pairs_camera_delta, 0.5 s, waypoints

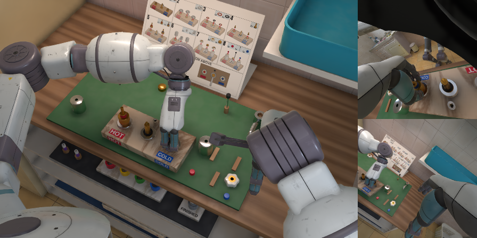R 177 80 784, 1 60 80, 39 -74 55, 119, tips 21 -14 152, 30 130 154, 6 130 155. L -20 56 1154, 4 60 80, 9 -80 60, 27, tips 23 -35 153, 34 -82 154, 9 -81 154. Base. Camera 1043, -1 -60 -80

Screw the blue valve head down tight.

R: position x=+0 y=+0 z=-1 rotation rx=+0.1 ry=+0.0 rz=+0.0 | L: position x=+0 y=+0 z=-1 rotation rx=+0.7 ry=+15.3 rz=+21.7 grip=-15 thumb thumb_x=+0 thumb_y=-19 thumb_z=-5 index index_x=-1 index_y=+10 index_z=-3 middle middle_x=+0 middle_y=+9 middle_z=-3 | base forward=+0 left=+0 turn_left=+0.0
